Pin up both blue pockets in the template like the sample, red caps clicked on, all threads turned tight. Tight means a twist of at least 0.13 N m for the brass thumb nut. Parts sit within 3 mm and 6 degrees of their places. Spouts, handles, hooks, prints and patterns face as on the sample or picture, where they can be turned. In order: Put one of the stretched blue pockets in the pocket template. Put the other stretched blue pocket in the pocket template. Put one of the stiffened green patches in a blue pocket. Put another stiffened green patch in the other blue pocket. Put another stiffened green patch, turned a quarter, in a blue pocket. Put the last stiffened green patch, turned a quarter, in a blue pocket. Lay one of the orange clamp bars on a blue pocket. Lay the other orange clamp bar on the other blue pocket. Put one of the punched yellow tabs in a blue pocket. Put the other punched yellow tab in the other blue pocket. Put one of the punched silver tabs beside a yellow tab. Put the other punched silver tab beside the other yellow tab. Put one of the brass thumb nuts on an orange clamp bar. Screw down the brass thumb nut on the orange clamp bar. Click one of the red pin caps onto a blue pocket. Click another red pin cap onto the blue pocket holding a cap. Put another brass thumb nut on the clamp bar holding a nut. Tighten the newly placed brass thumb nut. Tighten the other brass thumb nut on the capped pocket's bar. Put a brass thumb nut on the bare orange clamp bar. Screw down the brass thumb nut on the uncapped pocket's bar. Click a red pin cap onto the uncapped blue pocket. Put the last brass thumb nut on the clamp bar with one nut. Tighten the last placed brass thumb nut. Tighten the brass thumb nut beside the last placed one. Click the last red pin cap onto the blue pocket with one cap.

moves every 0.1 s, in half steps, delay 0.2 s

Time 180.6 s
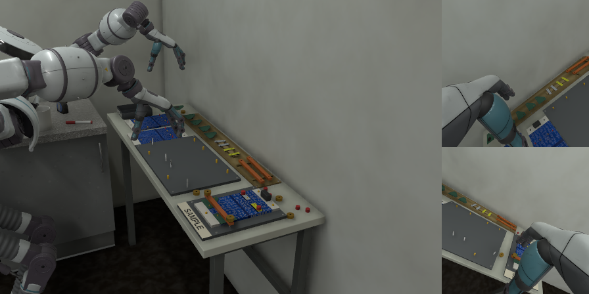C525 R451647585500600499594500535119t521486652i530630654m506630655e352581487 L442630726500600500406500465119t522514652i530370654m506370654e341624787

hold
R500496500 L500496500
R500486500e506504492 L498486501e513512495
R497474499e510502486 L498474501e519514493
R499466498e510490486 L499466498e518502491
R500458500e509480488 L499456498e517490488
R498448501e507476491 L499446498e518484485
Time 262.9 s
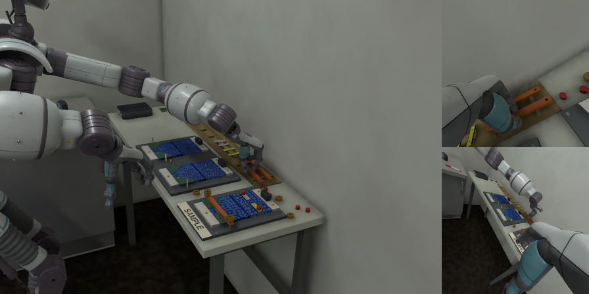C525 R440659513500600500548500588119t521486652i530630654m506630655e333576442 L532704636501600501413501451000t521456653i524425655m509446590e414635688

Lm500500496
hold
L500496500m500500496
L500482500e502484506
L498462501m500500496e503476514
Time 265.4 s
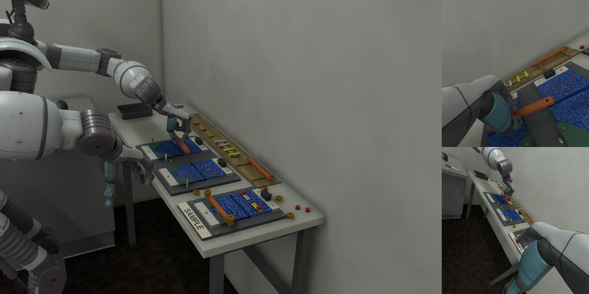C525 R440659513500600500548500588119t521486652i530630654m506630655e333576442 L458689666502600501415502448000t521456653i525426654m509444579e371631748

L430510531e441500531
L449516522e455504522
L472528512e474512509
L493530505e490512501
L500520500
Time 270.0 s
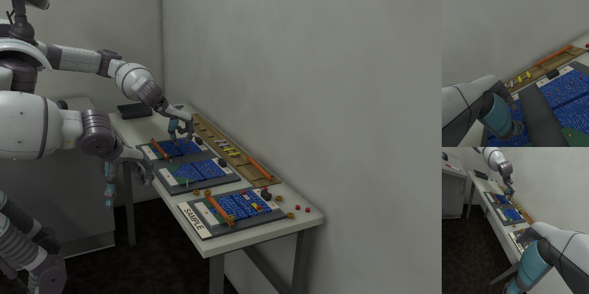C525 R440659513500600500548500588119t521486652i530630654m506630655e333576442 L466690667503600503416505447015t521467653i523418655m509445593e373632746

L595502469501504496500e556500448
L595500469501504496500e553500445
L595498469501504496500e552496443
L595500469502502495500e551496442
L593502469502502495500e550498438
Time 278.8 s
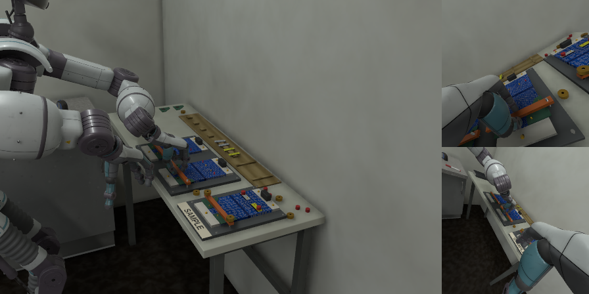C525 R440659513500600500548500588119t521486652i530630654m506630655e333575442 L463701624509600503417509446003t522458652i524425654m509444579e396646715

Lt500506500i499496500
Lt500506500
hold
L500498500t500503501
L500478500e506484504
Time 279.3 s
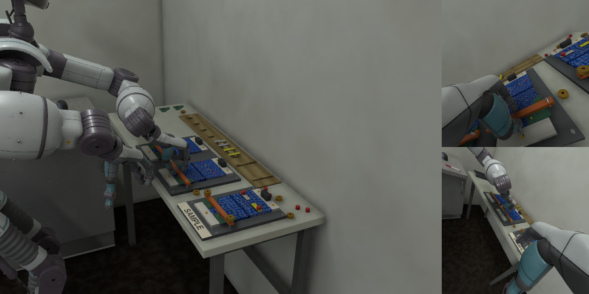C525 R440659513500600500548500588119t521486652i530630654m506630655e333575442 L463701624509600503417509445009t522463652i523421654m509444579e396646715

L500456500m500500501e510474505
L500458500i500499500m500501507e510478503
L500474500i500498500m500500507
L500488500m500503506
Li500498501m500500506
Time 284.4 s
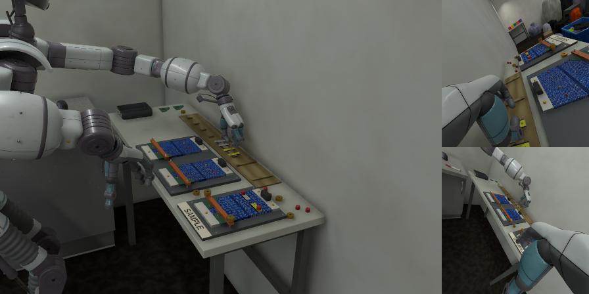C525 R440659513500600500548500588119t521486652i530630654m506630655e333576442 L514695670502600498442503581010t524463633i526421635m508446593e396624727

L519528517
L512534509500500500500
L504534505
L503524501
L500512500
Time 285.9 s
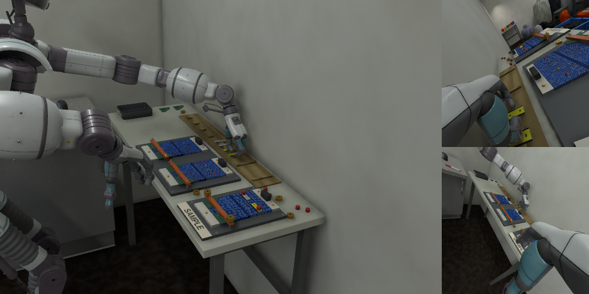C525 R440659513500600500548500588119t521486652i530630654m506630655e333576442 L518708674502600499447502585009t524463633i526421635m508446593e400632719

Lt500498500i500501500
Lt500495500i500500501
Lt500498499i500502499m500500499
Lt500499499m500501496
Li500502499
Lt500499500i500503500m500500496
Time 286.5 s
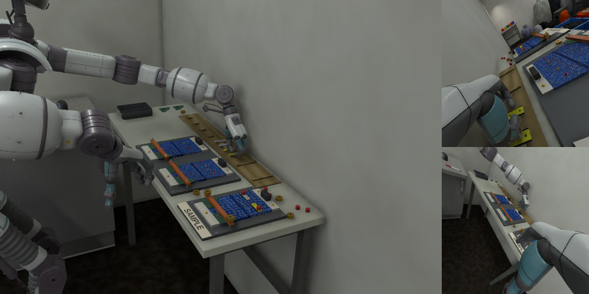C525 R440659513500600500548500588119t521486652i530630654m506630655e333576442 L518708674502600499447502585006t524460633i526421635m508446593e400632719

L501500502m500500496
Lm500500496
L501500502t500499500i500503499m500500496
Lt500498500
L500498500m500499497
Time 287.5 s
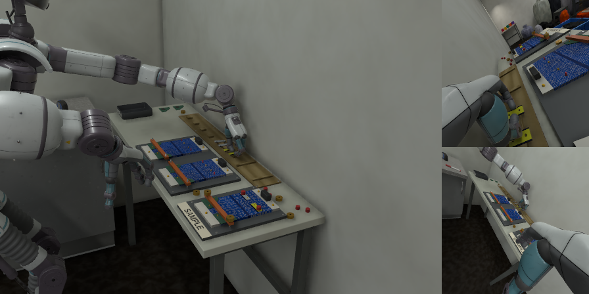C525 R440659513500600500548500588119t521486652i530630654m506630655e333576442 L518708674502600499447502585002t524458633i527426635m508445582e400631719

L500480500
L499460496t500499500m500500501
L488446479500498500500m500500502
L481446464500494500500t500499501m500500503
L483462470498482501500m500500503e484468533
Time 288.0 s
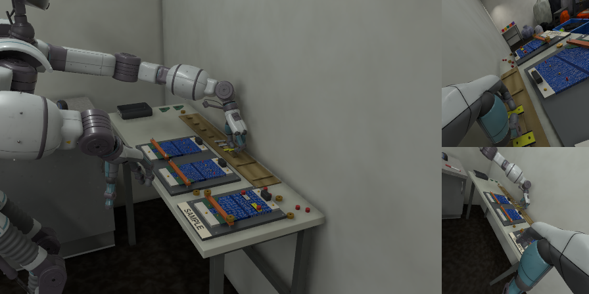C525 R440659513500600500548500588119t521486652i530630654m506630655e333576442 L518702673502600499447502585001t524457632i527427635m508445583e400629720

L489484481498470501500m500500504
L493498486497464499500i500499500
L492502484497462499500m500500503
L488500477498462501500t500500499
L482498468498462501500i500501500m500500502
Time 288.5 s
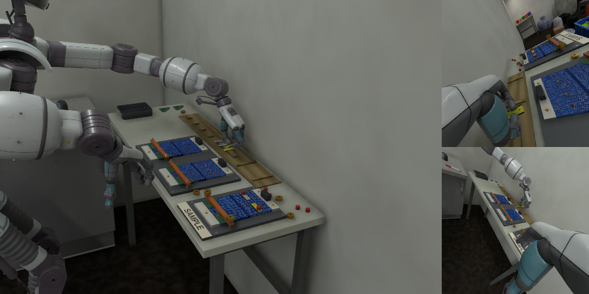C525 R440659513500600500548500588119t521486652i530630654m506630655e333576442 L514696666502600498429503570001t524457633i527426635m508445588e396622728

L480500462497462499500e499458509
L480500462497462499500t500500501e501462504
L481500464498462501500m500500501e506476498
L479504465496462501500e505494496
L481500464498462501500
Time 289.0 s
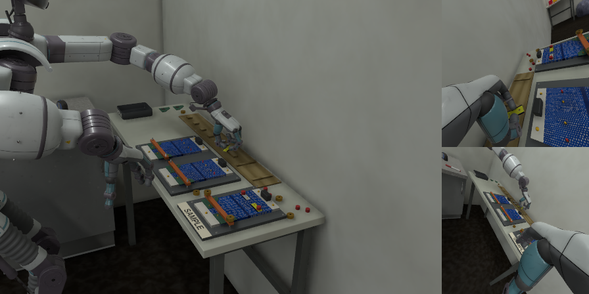C525 R440659513500600500548500588119t521486652i530630654m506630655e333575442 L510695657503600497409504541001t524458633i527426635m508445590e394612732

L483498464498462501500m500500501
L480500462498462501500
L480500462497462499500
L480500462497462499500
L480502462500462500500e520514472
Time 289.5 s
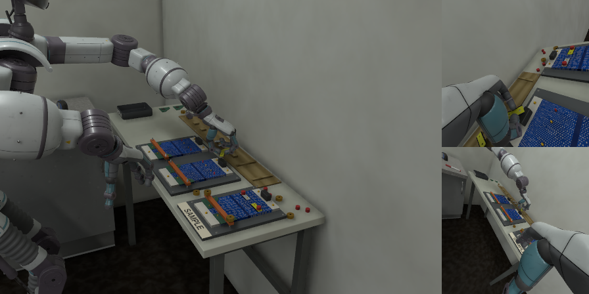C525 R440659513500600500548500588119t521486652i530630654m506630655e333575442 L505695648504600496400504507002t524458634i527426635m508446591e396614730

L480500462501462502500e524510466
L480500462499462503500t500499499e525514464
L481502464498462501500e525516462
L484502467500464500500
L489500476501466502500
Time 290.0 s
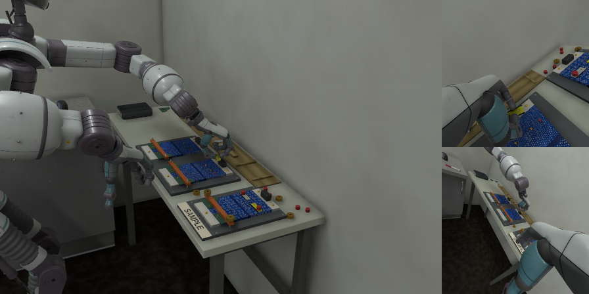C525 R440659513500600500548500588119t521486652i530630654m506630655e333576442 L500695638505600495404504471001t524458634i527426635m508446591e401619723

L491506486501468502500
L490516482501478502500
L487526475e512514474
L491532480500498500500e507514483
L495534493e501516491
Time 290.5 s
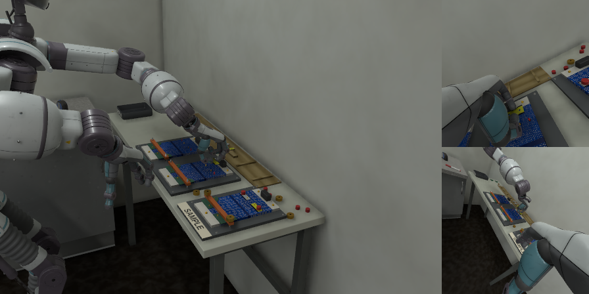C525 R440659513500600500548500588119t521486652i530630654m506630655e333576442 L497698632506600496415503447001t524457633i527426635m508446591e406623714

L497524499
L500508500
hold
hold
L500500500496504501500
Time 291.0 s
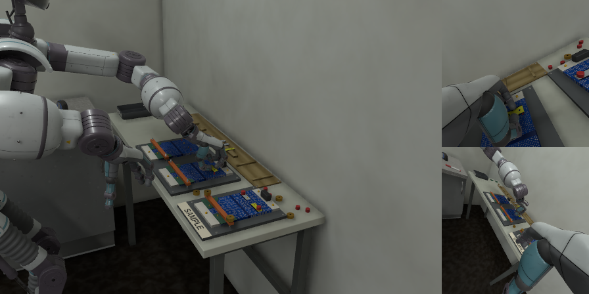C525 R440659513500600500548500588119t521486652i530630654m506630655e333576442 L496703630506600496415503447001t524457633i527426635m508446591e406626711

L500502500492506503500
L501502502492506503500
L500502500494506502500
L500504500496504501500
L500506500
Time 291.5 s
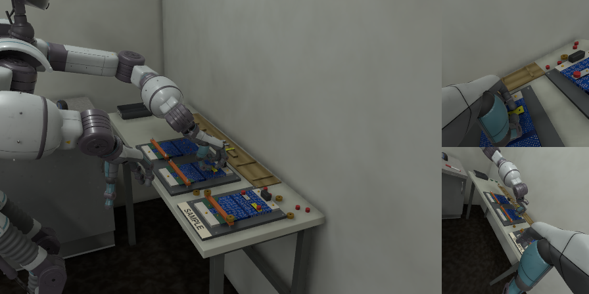C525 R440659513500600500548500588119t521486652i530630654m506630655e333576442 L496703630504600492413499450001t524457633i527426635m508446591e405627713

L500506500
L500508500
L500510500
L500512500
L500508500
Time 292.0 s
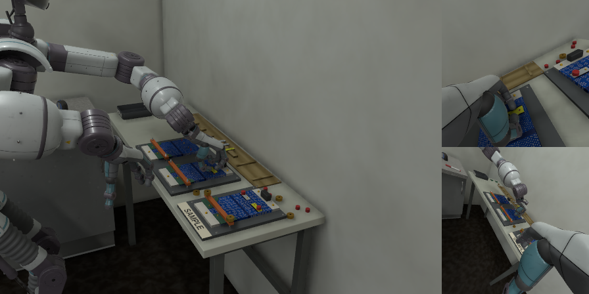C525 R440659513500600500548500588119t521486652i530630654m506630655e333576442 L496705630504599490413498451001t524457633i527426635m508446591e404628714

hold
hold
hold
hold
Lt500501500i500499500
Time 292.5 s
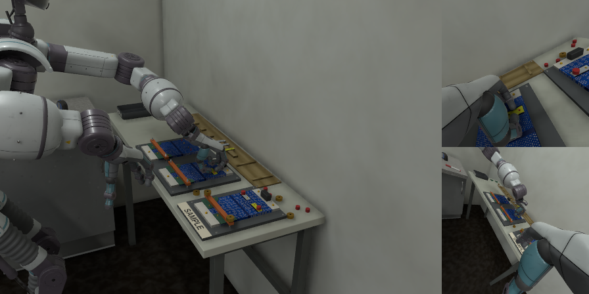C525 R440659513500600500548500588119t521486652i530630654m506630655e333576442 L496706630504599490413499451001t524457633i527426635m508446591e404629714

hold
Lt500501500i500499500
Lt500502500i500499500
Lt500504500i499496500
Lt500504500
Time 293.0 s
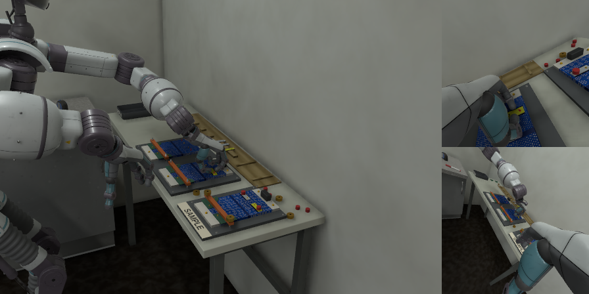C525 R440659513500600500548500588119t521486652i530630654m506630655e333576442 L496706630504599490413499451003t524459633i527425636m508446591e404629714

hold
Lm500500501
L500498500
L500482500m500500501
L501462504m500500501e501474510
L507450521500504500500e495464523
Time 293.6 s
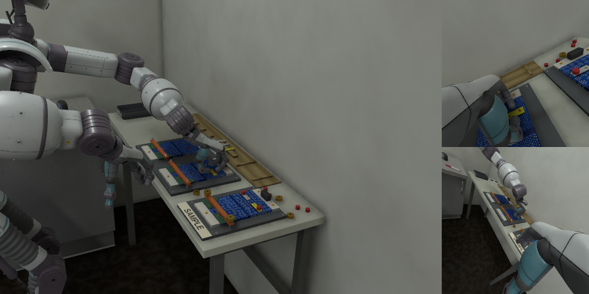C525 R440659513500600500548500588119t521486652i530630654m506630655e333576442 L496706630504599490413498451009t524463633i526421636m508446592e404629714

L511450538500508500500e489464534
L511468536502520499500e483474536
L509488525501530497500e480482535
L509500525501536497500e477486536
L511502532502538499500e475486538
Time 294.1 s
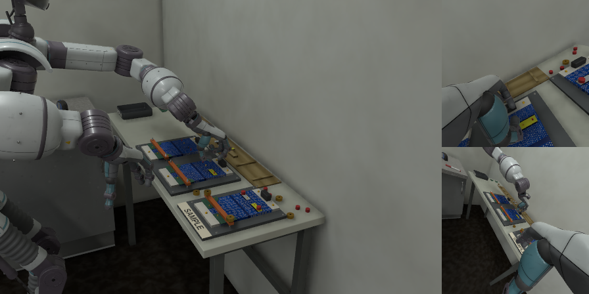C525 R440659513500600500548500588119t521486652i530630654m506630655e333576442 L497696636503600491409499458009t524463633i526421636m508446593e402622720

L515500541502538499500e473484539
L515500548501536497500e473484537
L515498550501536497500e474482535
L515502548502538499500e478482529
L517502547502538499500e481482526
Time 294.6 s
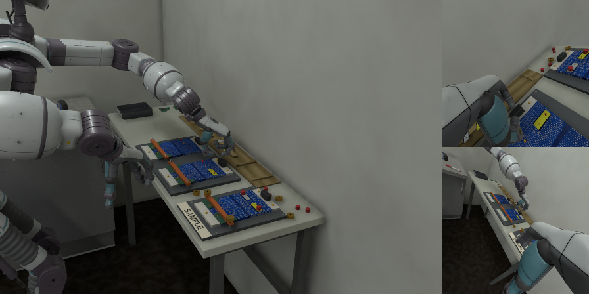C525 R440659513500600500548500588119t521486652i530630654m506630655e333576442 L500695645502600493400501491009t524463633i526421636m508446593e396617729

L517498547501536497500e483480523
L515500548501536497500e485482518
L515498548502536499500
L515500548502538499500
L515500548502538499500
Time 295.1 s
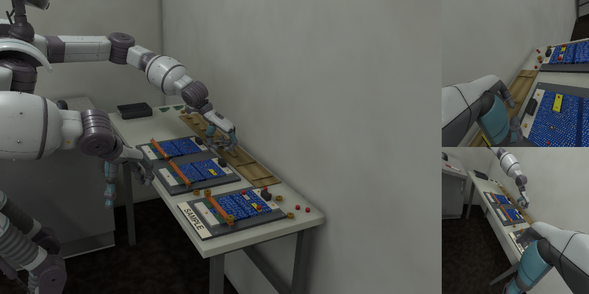C525 R440659513500600500548500588119t521486652i530630654m506630655e333576442 L504696658501600495403503526009t524463633i526421636m508446593e391612735

L517500547501536497500
L517500547501536497500e499526498
L515502548502538499500
L514498546504538499500
L511502536504538499500
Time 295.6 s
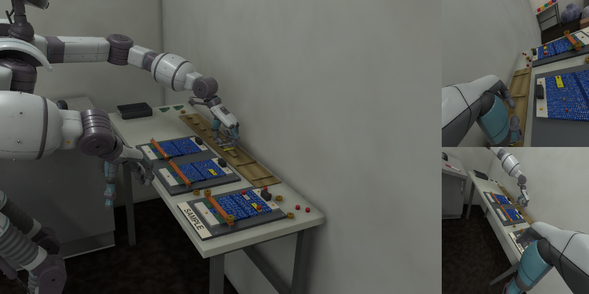C525 R440659513500600500548500588119t521486652i530630654m506630655e333575442 L508696671501600496418503557009t524463633i526421636m508446593e389615737

L511500530503536497500
L508502523502532499500
L507504519502526499500
L505518521502516499500e513510483
L507532527e509512488
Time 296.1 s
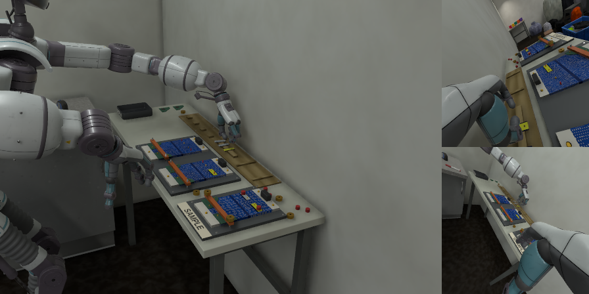C525 R440659513500600500548500588119t521486652i530630654m506630655e333575442 L511695681502600498441503581009t524463633i526421636m508446593e392623732

L507538521
L503538508
L501522502
L500508500
hold
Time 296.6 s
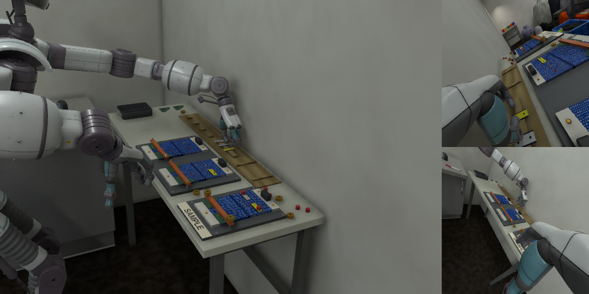C525 R440659513500600500548500588119t521486652i530630654m506630655e333576442 L513703685502600498447502585009t524463633i526421636m508446593e394628728

hold
L498510501
L497520499
L499522498
L500514500
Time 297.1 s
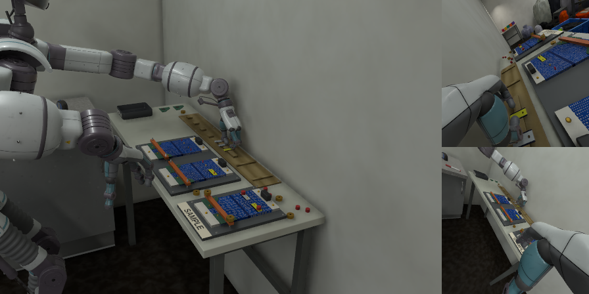C525 R440659513500600500548500588119t521486652i530630654m506630655e333576442 L513705685502600499447502585009t524463633i526421636m508446593e394629728

L500506500
hold
Lt500498500i500502500
Lt500499500
L500502500t500498499i500502499m500500499
Lt501497499i501503499m500501496
hold
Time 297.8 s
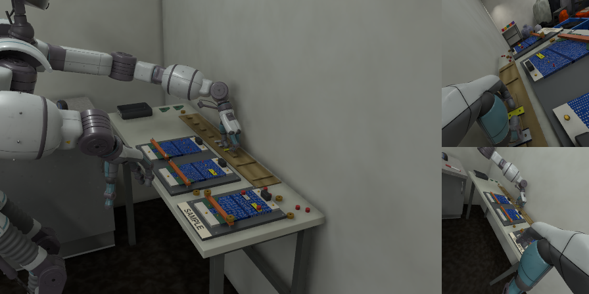C525 R440659513500600500548500588119t521486652i530630654m506630655e333576442 L512708685502600499447502585007t524462633i526422635m508446593e394630727

Lm500500496
Lm500500496
Lt500498500i500501500m500500496
Li500502500m500500496
hold
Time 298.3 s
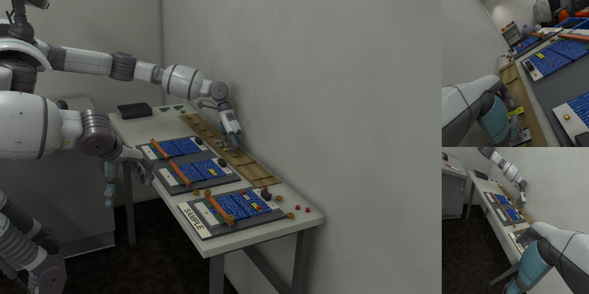C525 R440659513500600500548500588119t521486652i530630654m506630655e333576442 L512708685502600499447502585003t525459633i527425634m509446586e394631727

Lt500498499m500499498
Li500502499
L500498500t500498499
Li500501500
Lt500499500
